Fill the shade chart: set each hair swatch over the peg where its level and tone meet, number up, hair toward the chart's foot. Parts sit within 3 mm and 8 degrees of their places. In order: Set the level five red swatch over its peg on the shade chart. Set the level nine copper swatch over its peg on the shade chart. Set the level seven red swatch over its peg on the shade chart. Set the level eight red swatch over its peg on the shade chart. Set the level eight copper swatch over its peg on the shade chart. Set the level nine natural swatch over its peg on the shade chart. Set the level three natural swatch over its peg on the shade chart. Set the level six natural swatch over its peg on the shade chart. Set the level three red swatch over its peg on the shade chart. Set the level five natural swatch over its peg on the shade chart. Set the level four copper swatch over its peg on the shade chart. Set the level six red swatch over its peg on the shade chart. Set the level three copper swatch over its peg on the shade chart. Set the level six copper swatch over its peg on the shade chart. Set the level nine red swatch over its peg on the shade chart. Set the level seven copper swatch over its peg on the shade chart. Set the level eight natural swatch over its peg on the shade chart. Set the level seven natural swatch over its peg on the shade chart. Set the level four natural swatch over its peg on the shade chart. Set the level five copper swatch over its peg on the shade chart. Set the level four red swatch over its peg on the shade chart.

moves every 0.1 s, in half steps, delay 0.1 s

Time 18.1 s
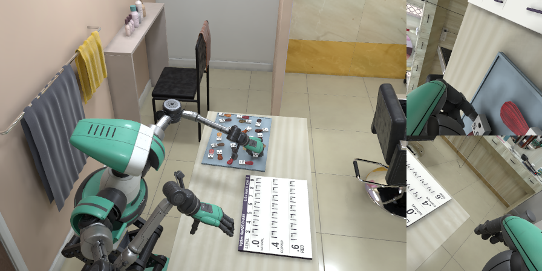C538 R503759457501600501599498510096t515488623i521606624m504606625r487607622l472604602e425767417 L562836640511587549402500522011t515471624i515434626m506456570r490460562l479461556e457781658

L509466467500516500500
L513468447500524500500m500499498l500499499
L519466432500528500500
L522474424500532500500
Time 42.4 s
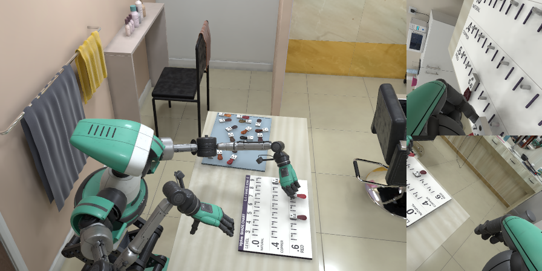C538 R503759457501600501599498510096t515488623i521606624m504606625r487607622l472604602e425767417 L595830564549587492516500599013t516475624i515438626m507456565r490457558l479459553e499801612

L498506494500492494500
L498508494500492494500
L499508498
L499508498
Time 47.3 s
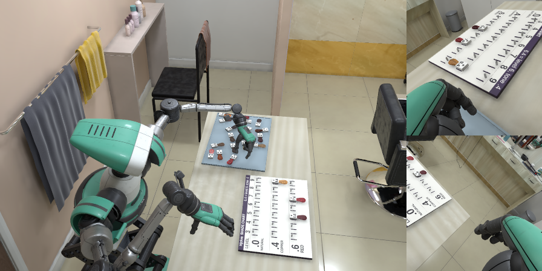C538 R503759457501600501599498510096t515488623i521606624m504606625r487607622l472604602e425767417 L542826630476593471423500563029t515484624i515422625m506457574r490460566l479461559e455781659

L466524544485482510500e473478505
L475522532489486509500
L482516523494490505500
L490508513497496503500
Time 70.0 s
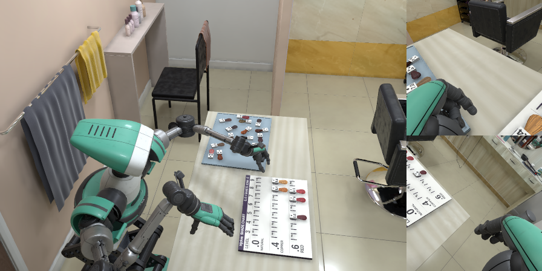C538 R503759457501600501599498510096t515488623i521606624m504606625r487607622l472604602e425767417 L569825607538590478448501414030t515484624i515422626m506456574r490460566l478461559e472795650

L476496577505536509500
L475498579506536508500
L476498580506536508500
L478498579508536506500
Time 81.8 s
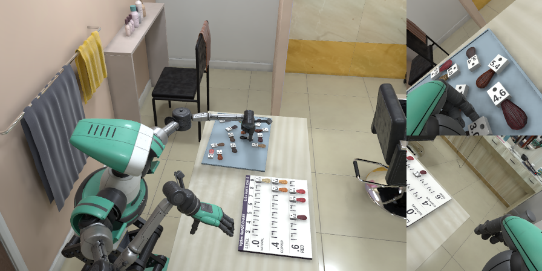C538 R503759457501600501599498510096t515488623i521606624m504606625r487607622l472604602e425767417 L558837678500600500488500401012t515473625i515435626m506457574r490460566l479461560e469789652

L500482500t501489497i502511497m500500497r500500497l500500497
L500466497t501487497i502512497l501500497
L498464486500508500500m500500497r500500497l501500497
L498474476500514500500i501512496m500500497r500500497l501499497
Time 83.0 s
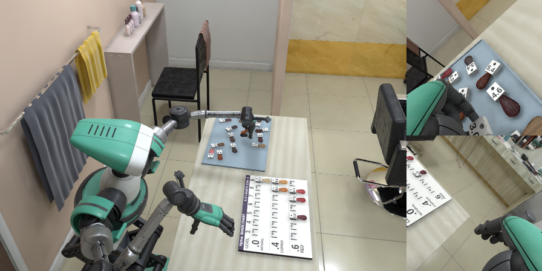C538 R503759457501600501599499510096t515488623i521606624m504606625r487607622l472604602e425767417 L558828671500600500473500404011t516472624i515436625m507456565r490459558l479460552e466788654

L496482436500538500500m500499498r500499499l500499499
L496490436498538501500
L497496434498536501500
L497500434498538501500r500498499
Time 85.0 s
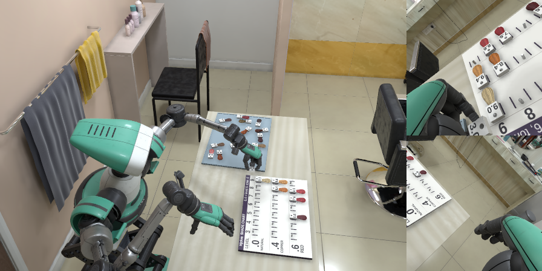C538 R503759457501600501599498510096t515488623i521606624m504606625r487607622l472604602e425767417 L554825599500600501401500512011t516472624i515436625m507455562r490457556l478458551e463786656

L496500436497536500500e522498489
L496496436499536498500
L496500436500538500500
L496500436500538500500
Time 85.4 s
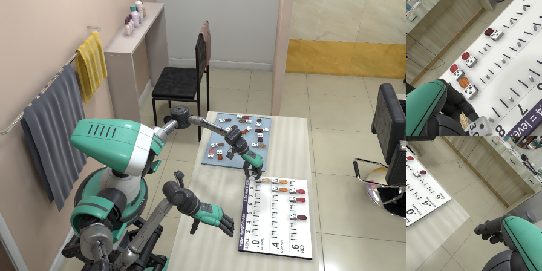C538 R503759457502600501599498510096t515488623i521606624m504606625r487607622l472604602e425767417 L552824585500600500408500539011t516472624i515436625m507455562r490457556l478458551e468787653

L497500434498536501500
L497498434498536501500
L496498436499538498500
L496500436499538498500
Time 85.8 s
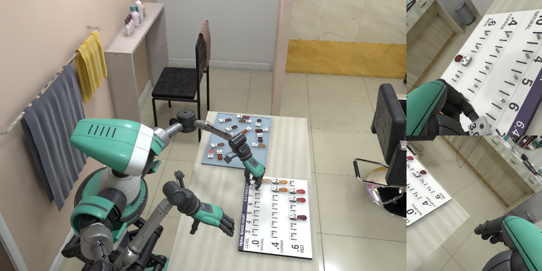C538 R503759457501600501599498510096t515488623i521606624m504606625r487607622l472604602e425767417 L552824570500600500423500563011t516472624i515436625m507455562r490457556l478458551e476789648

L496500436498538501500e538504468
L498498436500536500500e539502465
L498498436499536498500
L496500436498538501500
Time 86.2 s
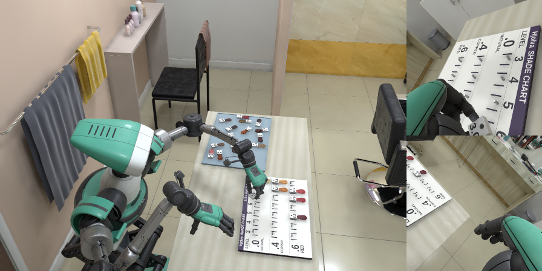C538 R503759457501600501599498510096t515488623i521606624m504606625r487607622l472604602e425767417 L551824556500600500444500583011t516472624i515436625m507455562r490457556l478458551e484790641

L496500436500538500500
L497498434499536498500
L497498434499536498500t500487497
L496502436500536500500
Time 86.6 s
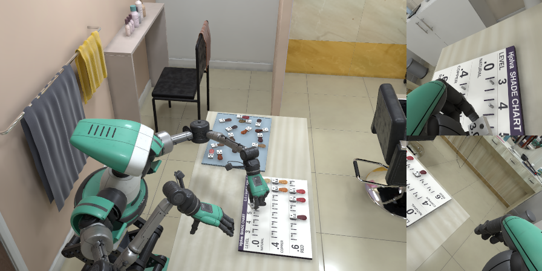C538 R503759457501600501599498510096t515488623i521606624m504606625r487607622l472604602e425767417 L550825542500600500469500595011t516472624i515436625m507455562r490457556l478458551e492792630

L496504436500538500500e534502440
L497508437497536500500e531502440
L498512442499532498500
L496516449500528500500
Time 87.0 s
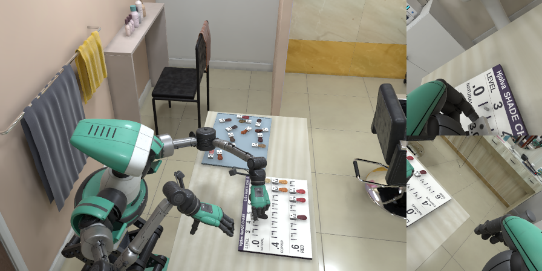C538 R503760457501600501599498510096t515488623i521606624m504606625r487607622l472604602e425767417 L549826528500600500496500600011t515472624i515436625m507455562r490457556l478458551e499794617

L495516457500526500500
L499512467499520498500
L499508477499512498500
L498504488500506500500
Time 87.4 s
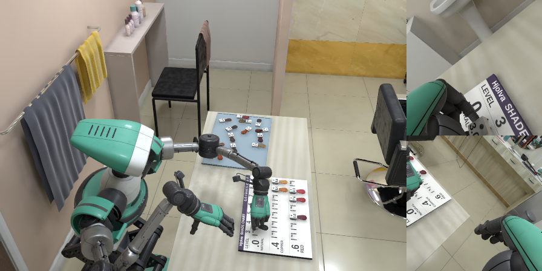C538 R503759457501600501599498510096t515488623i521606624m504606625r487607622l472604602e425767417 L548829519500600500514500599011t515472624i515436625m507455562r490457556l478458551e502795606

L499502496
L500500500500502500500
L500500500
hold
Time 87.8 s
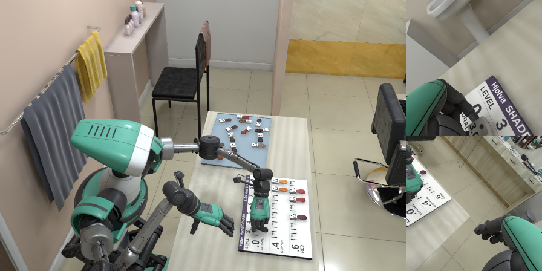C538 R503759457501600501599498510096t515488623i521606624m504606625r487607622l472604602e425767417 L548830518500600500516500599011t515472624i515436625m507455562r490457556l478458551e503796604

hold
L502502499500494494500
L504504499501488489500
L502506499502490490500
L500508500
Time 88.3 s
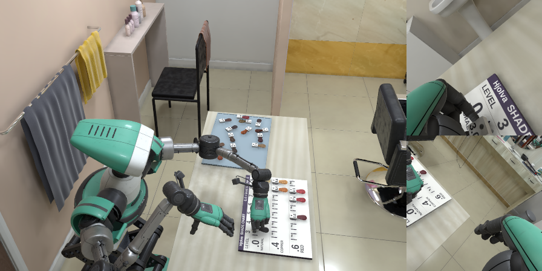C538 R503759457501600501599498510096t515488623i521606624m504606625r487607622l472604602e425767417 L549831518504600500512499599011t515472624i515436625m507455562r490457556l478458551e502796606

L500510500
L500512500
L500516500
L499518498
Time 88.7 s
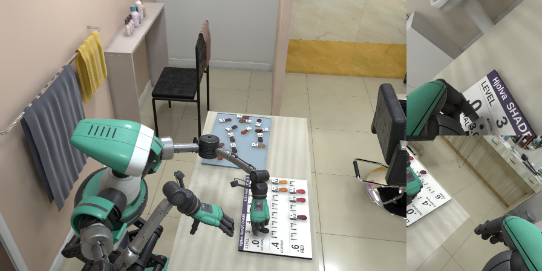C538 R503759457501600501599498510096t515488623i521606624m504606625r487607622l472604602e425767417 L549833518506600501510498599011t515472624i515436625m507455562r490457556l478458551e502797606

L499512498
L500504500
L500504503
L500504506
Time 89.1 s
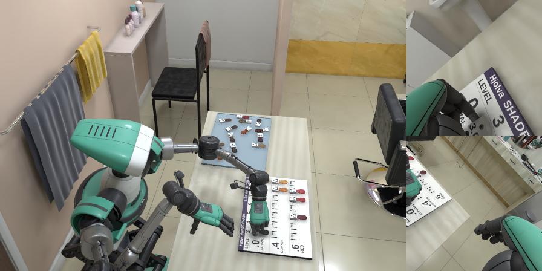C538 R503759457501600501599498510096t515488623i521606624m504606625r487607622l472604602e425767417 L549835518506600501510498599012t515472625i515436625m507455562r490457556l478458551e502798606

hold
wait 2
Lt501494499i501506499
L500502500t500501500i500501500
Li500499500
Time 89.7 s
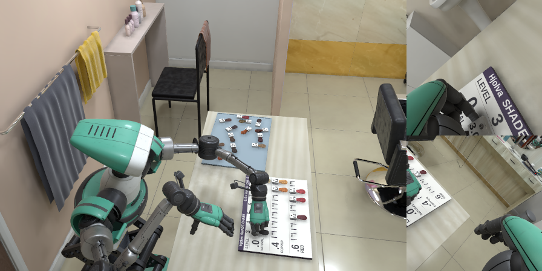C538 R503759456501600501599498510096t515488623i521606624m504606625r487607622l472604602e425767417 L549836518506600501510498599011t515472625i515435625m507455562r490457556l478458551e502798607

Lt500502500i500499500
Lt500502500i500498500
Lt500503500i500497500
Lt500508500i500489500m500501504r500502504l500501503
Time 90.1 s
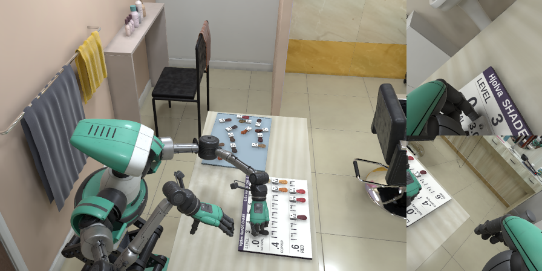C538 R503759457501600501599498510096t515488623i521606624m504606625r487607622l472604602e425767417 L549836518506600501510498599015t515474625i515434625m507455562r490457556l478458551e502798607

L500498500t500509500i500485500m500501506r500501503
L499482498i500484500r500502507l501502506
L498466501i500488500m499500506r500500504l500501504e501480502
L494462518i500500501m499500506r500500504
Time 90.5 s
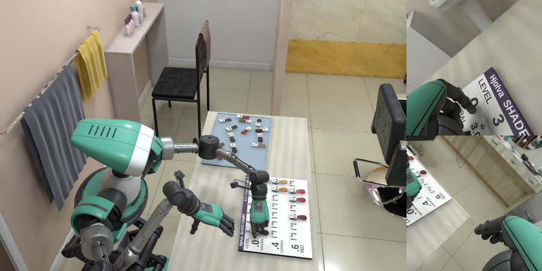C538 R503759457501600501599499510096t515488623i521606624m504606625r487607622l472604602e425767417 L549834518506600501510498599031t515483625i515419625m507456568r490459561l479460555e502798607

L488466539498498501500i500505501r500500502l500500502
L481470561498496501500m500500503r500500502
L478470579501494502500l501500502
L474480590501494502500r500501502
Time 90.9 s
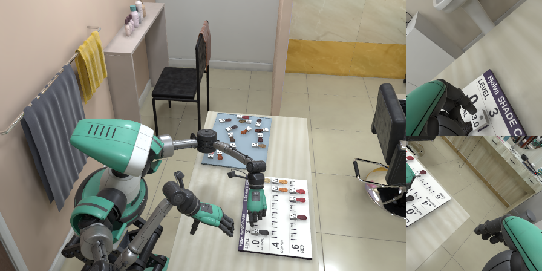C538 R503759457501600501599498510096t515488623i521606624m504606625r487607622l472604602e425767417 L546826528506600501508499600030t515484625i515422626m506457574r490459564l478461558e500794614

L470492598500492503500
L470498601500492503500l500500501e446492585
L470500601500494503500e441486579
L470500601500494503500
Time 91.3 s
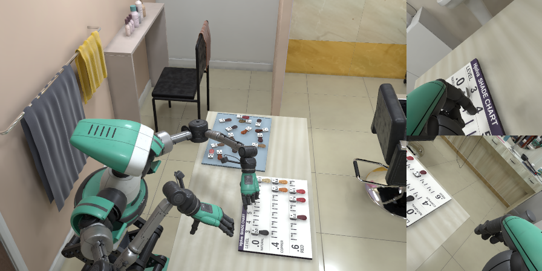C538 R503760457501600501599498510096t515488623i521606624m504606625r487607622l472604602e425767417 L540824550505600501502499600030t515484625i515422626m506457574r490460566l479461559e490793633

L468498602500494503500
L468500602500494503500
L470500601500492503500
L472500600500492503500
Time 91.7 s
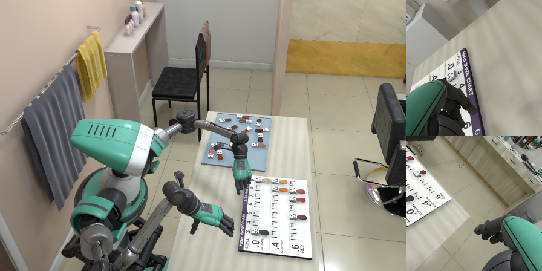C538 R503759457501600501599498510096t515488623i521606624m504606625r487607622l472604602e425767417 L534825572504600501497500600030t515484625i515422626m506457574r490460566l479461560e475790648

L470500601500494503500
L471498603501494502500
L471498603501492502500
L472500600500492503500
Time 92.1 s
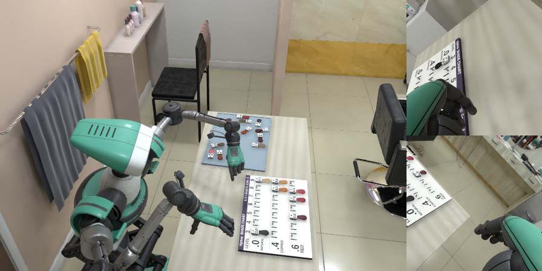C538 R503759457501600501599498510096t515488623i521606624m504606625r487607622l472604602e425767417 L528824594503600501492499600030t515484625i515422626m506457574r490460566l479461560e458784658

L472500600500494503500e432482515
L470500601500494503500
L470500601500494503500
L470500601501492502500
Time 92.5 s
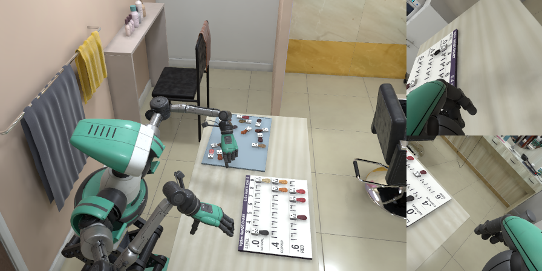C538 R503759457501600501599498510096t515488623i521606624m504606625r487607622l472604602e425767417 L522825616502600500487500599030t515484625i515422626m506457574r490460566l479461560e443780662

L472498600501492502500
L472498600500494503500
L472500600500494503500
L473506596501494502500
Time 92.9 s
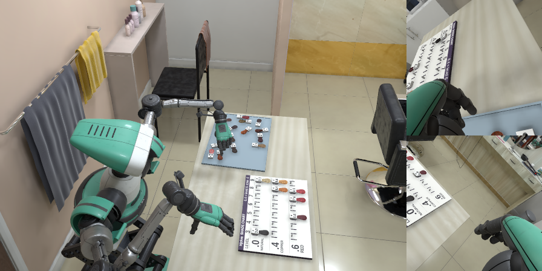C538 R503759457502600501599498510096t515488623i521606624m504606625r487607622l472604602e425767417 L516824638501600500481500598030t515484625i515422626m506457574r490460566l479461560e433776662

L474512590501494502500
L478520576501494502500
L482524562501496502500
L486522546501496502500
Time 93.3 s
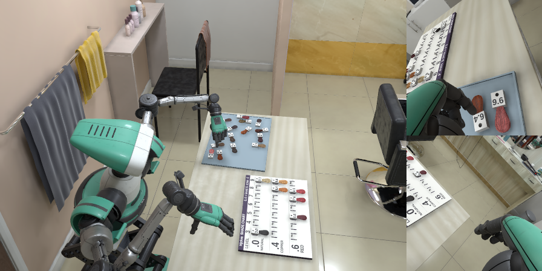C538 R503759457502600501599498510096t515488623i521606624m504606625r487607622l472604602e425767417 L511828657501600500477500597030t515484625i515422626m506457574r490460566l479461560e429776662

L490518529
L496510517
L498504507
L498500501500500500500
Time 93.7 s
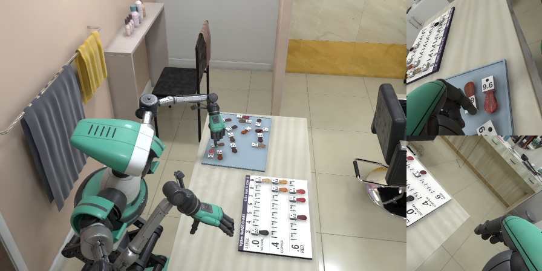C538 R503759457501600501599498510096t515488623i521606624m504606625r487607622l472604602e425767417 L509831663500600500475500597030t515484625i515422626m506457574r490460566l479461560e429776662

hold
hold
L500516500500498500500t500497500i500504500
L500530500500496500500t500495500i500506500
L502528499t500495500i500506500
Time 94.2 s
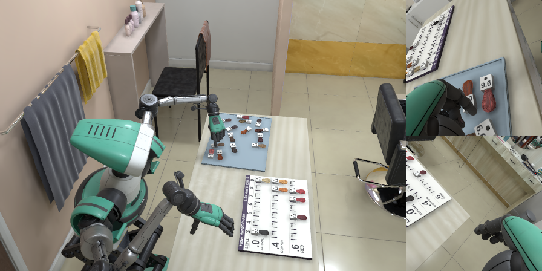C538 R503759457501600501599498510096t515488623i521606624m504606625r487607622l472604602e425767417 L509833663500600500474500597028t515483625i515424626m506457574r490460566l479461560e429776662

L502520499t500495500i500507500
L500510500t500495500i500507500
Lt500495500i500507500
L500500500t500495500i500507500
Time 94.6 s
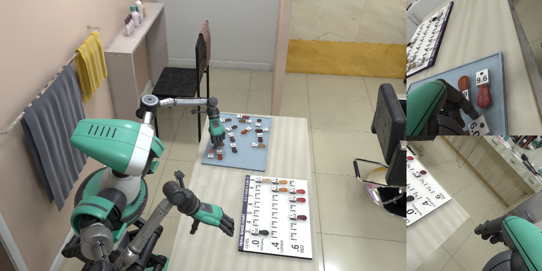C538 R503759457501600501599498510096t515488623i521606624m504606625r487607622l472604602e425767417 L509837663500600500474500596017t515477625i515432626m506457574r490460566l479461560e429776662

Lt500495500i500507500
Lt500494500i500507500
Lt501495499i501506498
Lt501490497i502510496m500500497r500500497l500500498
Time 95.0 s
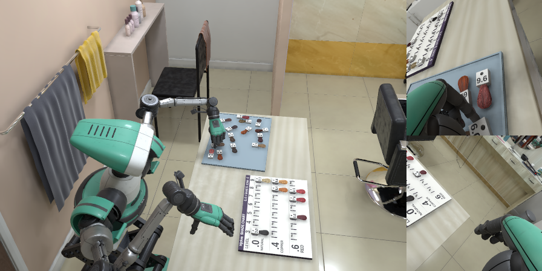C538 R503759457501600501599498510096t515488623i521606624m504606625r487607622l472604602e425767417 L509837663500600500474500596013t515474625i515436627m506457574r490460566l479461560e429776662

L498498501t501485495i502514494l501500497
L500482500i502513496m500500497
L500464497t501485496i502514496m500500497r500500497l501499497
L506462482500502500500m500500497
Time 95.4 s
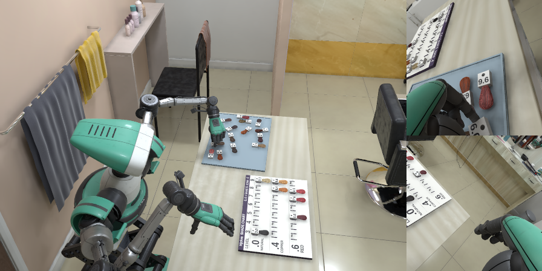C538 R503759457501600501599498510096t515488623i521606624m504606625r487607622l472604602e425767417 L509835663500600500474500597011t515473624i516437626m506456571r490460563l479461557e429776662

L514466464500504500500m500500497r500500497l500500498
L525466445500506500500m500500497r500500497l500500498
L533466428500508500500
L539476415500510500500m500500497r500499497l500499498
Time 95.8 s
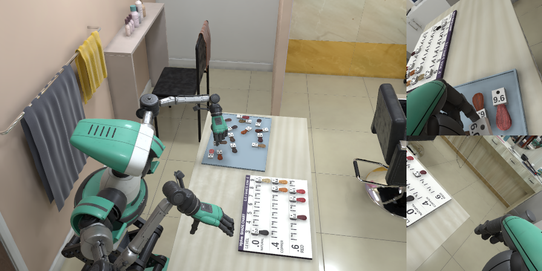C538 R503759457501600501599498510096t515488623i521606624m504606625r487607622l472604602e425767417 L513827654500600500477500597011t515473624i516437626m506456567r491460559l479460554e430776662

L541488408500510500500
L542496404500510500500m500500497l500499498
L542500404500512500500m500499498r499499499
L542500404499512498500
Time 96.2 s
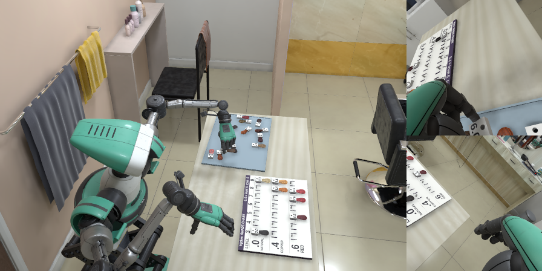C538 R503759457501600501599498510096t515488623i521606624m504606625r487607622l472604602e425767417 L522824633500600501485499599011t515473624i516437626m506456564r491459557l479459552e438778662

L542498404497512500500
L542500404500510500500m500500499r500499499
L542500404500510500500
L542498404499512498500
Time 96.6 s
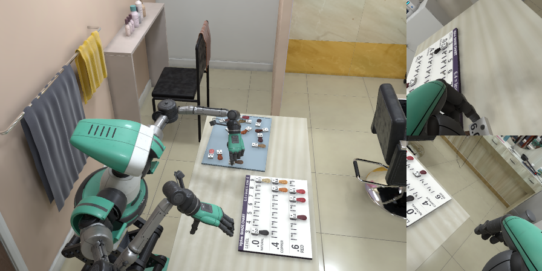C538 R503759457501600501599498510096t515488623i521606624m504606625r487607622l472604602e425767417 L531825612499600501494499600012t515473624i516437626m506455563r490458556l478459551e452782660

L542498404499512498500
L542500404499510498500
L542500404499510498500e575518455
L542498404500510497500
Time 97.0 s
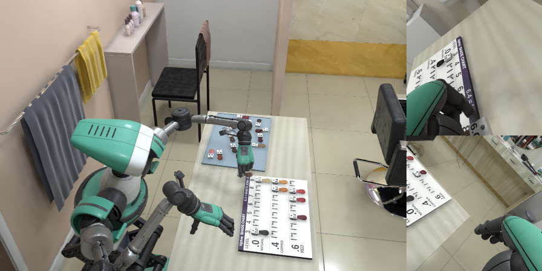C538 R503759457501600501599498510096t515488623i521606624m504606625r487607622l472604602e425767417 L540825591499600500502500600012t515473624i516437626m506455562r490458556l478459551e469789652

L541498406500512497500
L539504410500512500500
L539508415500510500500
L533516428499508498500
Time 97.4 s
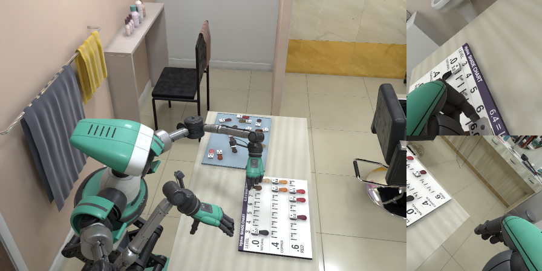C538 R503759457501600501599498510096t515488623i521606624m504606625r487607622l472604602e425767417 L549825570499600500511500599012t515473624i516437626m506455562r490458556l478459551e485792639

L526520441499506498500
L518520456500504497500
L513514468500504497500e516498476
L507508484
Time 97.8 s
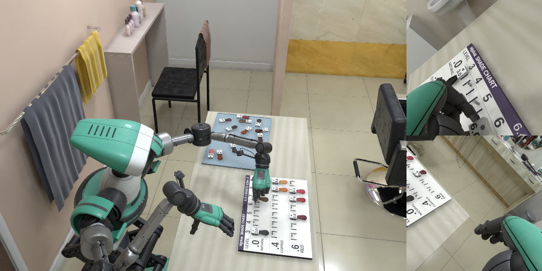C538 R503759457501600501599498510096t515488623i521606624m504606625r487607622l472604602e425767417 L554829558500600500516500599012t515473624i516437626m506455562r490458556l478459551e493795628

L505502493
hold
hold
hold
L500502500497490497500
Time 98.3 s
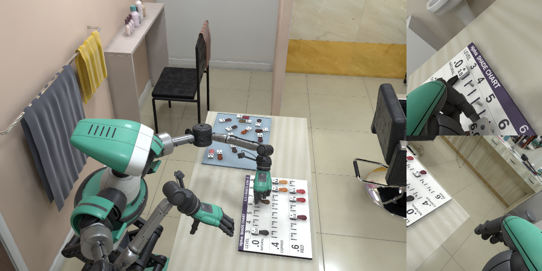C538 R503759457501600501599498510096t515488623i521606624m504606625r487607622l472604602e425767417 L555830557500600500516500599012t515473624i516437626m506455562r490458556l478459551e494794626

L500504500496482495500
L500506500497486497500
L500508500
L499510498
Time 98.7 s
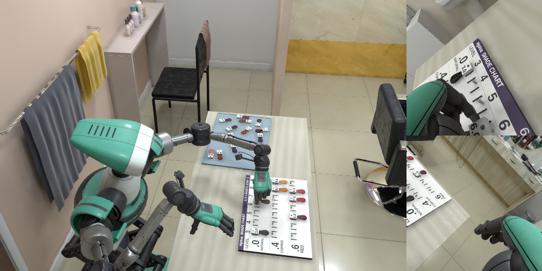C538 R503759457501600501599498510096t515488623i521606624m504606625r487607622l472604602e425767417 L555831556502600499507501600012t515473624i516437626m506455562r490458556l478459551e493795629

L499512498
L499516498
L499518498
L499512498
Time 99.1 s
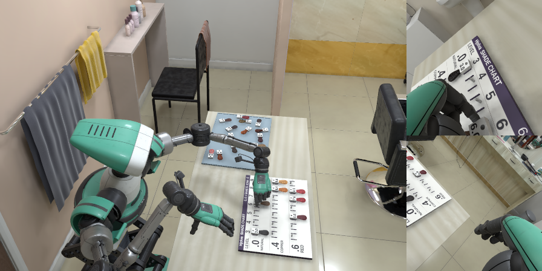C538 R503759457501600501599498510096t515488623i521606624m504606625r487607622l472604602e425767417 L555834556502600499507501600012t515473624i516437626m506455562r490458556l478459551e492796629

L500506500
L500504503
L500504506
hold
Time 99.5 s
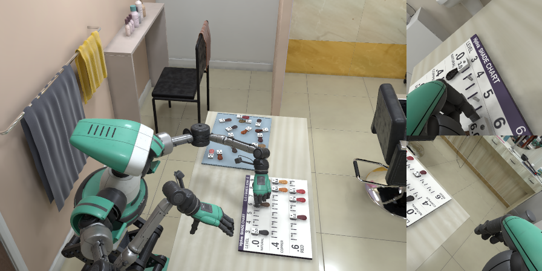C538 R503759457502600501599498510096t515488623i521606624m504606625r487607622l472604602e425767417 L555835556503600498507502600012t515473624i516437626m506455562r490458556l478459551e492797629

hold
hold
L500502500t501493499i501508498
Lt500501500i500501500
Li500499500
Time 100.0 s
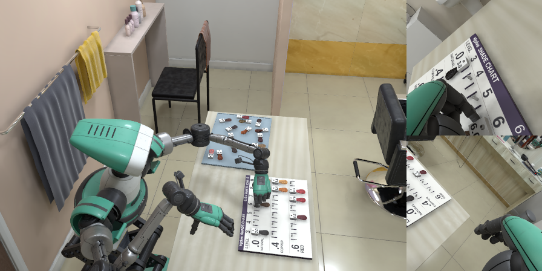C538 R503759456501600501599498510096t515488623i521606624m504606625r487607622l472604602e425767417 L555836556502600498507501600012t515473625i516437626m506455562r490458556l478459551e492797629

Lt500501500i500498500
Lt500502500i500498500
Lt500503500i500497500
Lt500509500i500489500m500501504r500500503l500501502
L500498500t501514500i500484499m500502507r500501504l500502505
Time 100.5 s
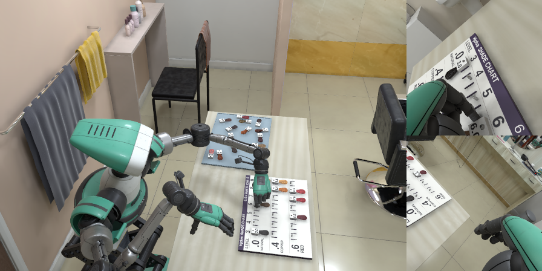C538 R503759457501600501599498510096t515488623i521606624m504606625r487607622l472604602e425767417 L555836557502600498507501600015t515475624i516434626m506455562r490458556l478459551e492797629

L500482500t501515500i500484499m500501509r500503505
L500466503t500509499i499494499r500501505
L494462518499498498500t500499500i500501500m500499505r500501504l500500502
L491466539499494496500t500495500i500504500r500499503
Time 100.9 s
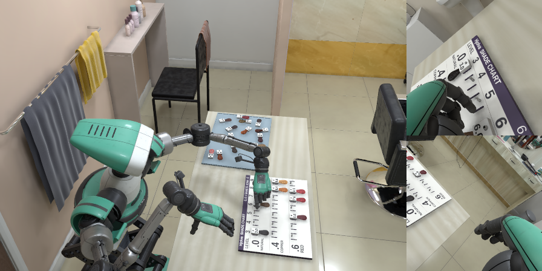C538 R503759457501600501599498510096t515488623i521606624m504606625r487607622l472604602e425767417 L555832557502600499507501600037t515489624i515418625m506457571r490460561l478461556e492796629

L487468566499492493500r500500502l501500502
L483472585501490492500t500497500i500502500r500500502
L477480597501488492500l501500502
L477492603501486492500
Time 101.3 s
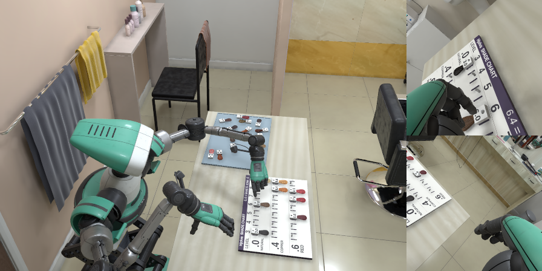C538 R503759457501600501599498510096t515488623i521606624m504606625r487607622l472604602e425767417 L553826570508600498502501600031t515485624i515422625m506456574r490460565l479461558e485793639

L477498606499486490500
L477500606502486490500
L477500606502486490500
L478500607502486490500
